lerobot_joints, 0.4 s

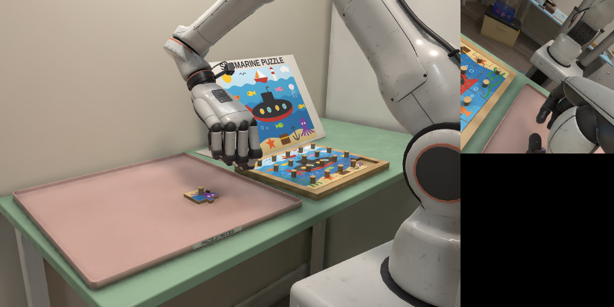R joints -7 33 85 -43 123 139, 534 39 60, 0 -2 -100, -99 -11 0, 10, tips 25 45 154, 25 89 156, 9 62 105, -14 57 94, -30 55 85. Torso joints 372. Base. Camera -204 538 374, 80 -53 -30, -55 -83 -1
{"j1.pos": -7.5, "j2.pos": 33.2, "j3.pos": 84.5, "j4.pos": -43.0, "j5.pos": 123.2, "j6.pos": 138.7, "grip.pos": 7, "thumb_x.pos": 24.7, "thumb_y.pos": 44.7, "thumb_z.pos": 154.1, "index_x.pos": 25.0, "index_y.pos": 89.3, "index_z.pos": 156.3, "middle_x.pos": 9.3, "middle_y.pos": 61.9, "middle_z.pos": 104.9, "ring_x.pos": -13.9, "ring_y.pos": 57.2, "ring_z.pos": 93.9, "little_x.pos": -30.0, "little_y.pos": 55.4, "little_z.pos": 84.6, "t1.pos": 372.3, "forward.pos": 0.0, "left.pos": 0.0, "turn_left.pos": 0.0}

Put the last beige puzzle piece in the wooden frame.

{"j1.pos": -11.8, "j2.pos": 38.9, "j3.pos": 77.8, "j4.pos": -33.3, "j5.pos": 123.0, "j6.pos": 150.7, "grip.pos": 7, "thumb_x.pos": 24.9, "thumb_y.pos": 45.1, "thumb_z.pos": 154.1, "index_x.pos": 25.0, "index_y.pos": 89.1, "index_z.pos": 156.2, "middle_x.pos": 9.2, "middle_y.pos": 62.0, "middle_z.pos": 105.0, "ring_x.pos": -14.0, "ring_y.pos": 57.2, "ring_z.pos": 94.0, "little_x.pos": -30.2, "little_y.pos": 56.2, "little_z.pos": 83.6, "t1.pos": 372.3, "forward.pos": 0.0, "left.pos": -0.1, "turn_left.pos": 0.0}
